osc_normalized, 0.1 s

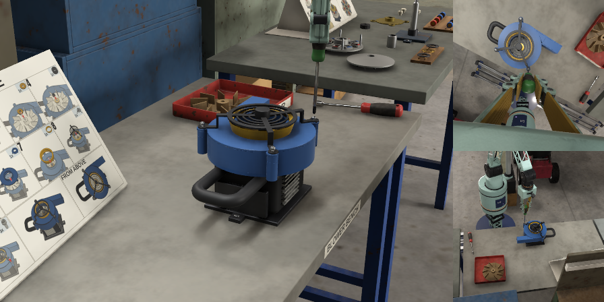R 619 -80 325, -1 0 -100, -14 -99 0, 30. Base. Camera 817 1106 603, -3 -92 -40, -100 3 0

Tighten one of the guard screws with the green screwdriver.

[0.000, 0.000, 0.000, 0.000, 0.000, 0.246, 1.00, 0.000, 0.000, 0.000]
